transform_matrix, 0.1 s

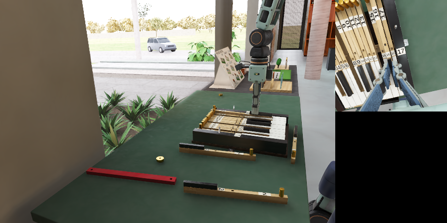R 351 -150 69, 1 0 -100, 0 -100 0, 9. Base. Camera 243 867 405, 42 -85 -32, -90 -43 -5
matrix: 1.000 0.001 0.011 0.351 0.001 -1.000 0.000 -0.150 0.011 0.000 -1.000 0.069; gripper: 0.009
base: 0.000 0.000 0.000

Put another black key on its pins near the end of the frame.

matrix: 1.000 0.001 0.002 0.351 0.001 -1.000 -0.002 -0.150 0.002 0.002 -1.000 0.065; gripper: 0.000
